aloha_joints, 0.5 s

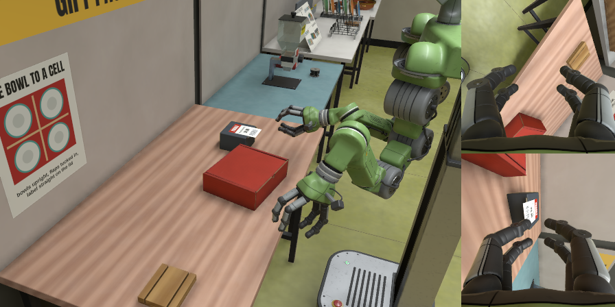R joints -47 -43 57 103 -29 -75 67, 490 -14 146, 95 1 -31, 31 0 95, 21, tips 19 -18 146, 18 18 147, -18 18 146, -18 -18 146. L joints 67 -27 81 85 73 -148 -138, 291 562 160, 35 31 -88, 66 59 47, 70, tips 19 43 147, 18 -43 146, -18 -44 146, -18 43 147. Torso joints 610. Base. Camera 148 1356 830, 32 -80 -51, -92 -39 3
[1.168, -0.464, 1.406, 1.483, 1.267, -2.578, -2.403, 0.56, 0.019, 0.043, 0.147, 0.018, -0.043, 0.146, -0.018, -0.044, 0.146, -0.018, 0.043, 0.147, -0.816, -0.756, 1.000, 1.795, -0.511, -1.308, 1.171, 0.16, 0.019, -0.018, 0.146, 0.018, 0.018, 0.147, -0.018, 0.018, 0.146, -0.018, -0.018, 0.146, 0.610, 0.000, 0.000, 0.000]

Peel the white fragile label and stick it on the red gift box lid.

[1.168, -0.464, 1.427, 1.469, 1.283, -2.596, -2.386, 0.55, 0.019, 0.043, 0.146, 0.018, -0.043, 0.146, -0.018, -0.043, 0.146, -0.018, 0.043, 0.147, -0.819, -0.743, 0.991, 1.812, -0.498, -1.328, 1.162, 0.16, 0.019, -0.018, 0.146, 0.018, 0.018, 0.147, -0.018, 0.018, 0.146, -0.018, -0.018, 0.146, 0.594, 0.000, 0.000, 0.000]
